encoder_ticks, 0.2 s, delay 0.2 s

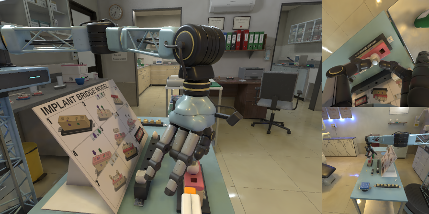R joints -25 88 -82 67 85 83 81, 904 -93 964, 0 0 -100, -53 -85 0, 17, tips 0 -22 158, 30 118 163, 0 19 160, -30 119 162. Torso joints 638. Camera 917 -481 1224, -23 93 -29, 97 23 -1
1759,3049,1114,2808,3016,2996,2968,17,0,-22,158,30,118,163,0,19,160,-30,119,162,638

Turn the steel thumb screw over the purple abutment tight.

1761,3057,1110,2805,3025,2998,2569,17,0,-22,158,30,125,157,0,19,159,-30,124,158,644
